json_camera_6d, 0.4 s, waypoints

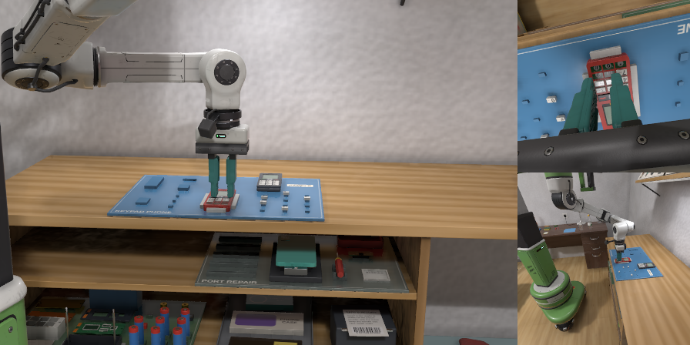R -68 32 1250, -1 97 23, -100 -3 7, 20. Base. Camera 366, 1 -97 -23
{"arm": {"position": [-0.068, 0.032, 1.250], "rotation": [-0.071, 0.233, -0.970, -0.997, -0.027, 0.067], "gripper": 0.020}, "base": [0.000, 0.000, 0.000]}

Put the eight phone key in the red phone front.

{"arm": {"position": [0.042, 0.016, 1.320], "rotation": [-0.080, 0.232, -0.969, -0.997, -0.029, 0.075], "gripper": 0.020}, "base": [0.000, 0.000, 0.000]}
